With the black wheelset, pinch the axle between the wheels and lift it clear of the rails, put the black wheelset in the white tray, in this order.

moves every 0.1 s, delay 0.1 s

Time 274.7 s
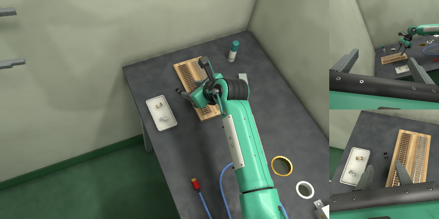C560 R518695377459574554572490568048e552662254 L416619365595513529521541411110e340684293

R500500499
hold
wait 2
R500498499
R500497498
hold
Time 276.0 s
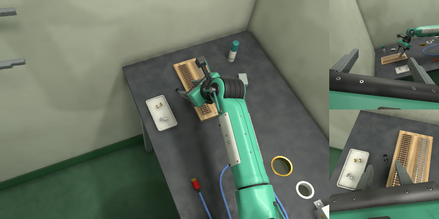C560 R516697380459574554572490569048e549663258 L416619364595513529521541411110e340684293

R485522519501498501500
R489519514
R493515508501499500500
R496511503
R498505501501500500500
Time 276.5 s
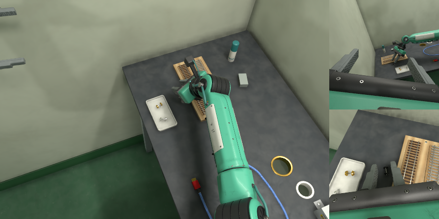C560 R509709390456572553570490571029e539664267 L415619365595512529521541411110e340684293

R500501499
hold
hold
R500499499500500500479
R501501499
R501503500500501500500
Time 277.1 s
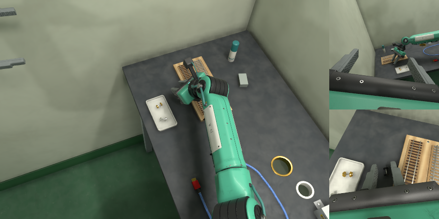C560 R508710390456572554570490571019e539664268 L415619364595512529521541411110e340684293

R501505500
R500505499500501501500
R501504499
R501504500501501500500
R501504500
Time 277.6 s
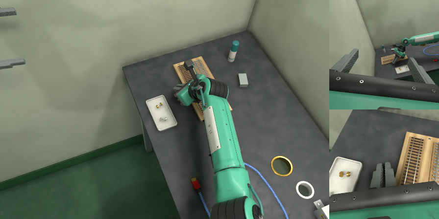C560 R509713391456572554571490570006e537665268 L416619365595512529521541411110e340684293

R500505499
R500504499500500500500
R500499499
hold
hold
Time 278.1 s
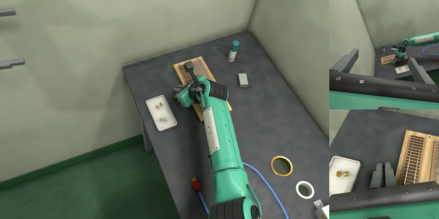C560 R509715391456571555571490570006e537665268 L415619364595512529521541411110e340684293

hold
hold
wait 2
R500500499
hold
hold
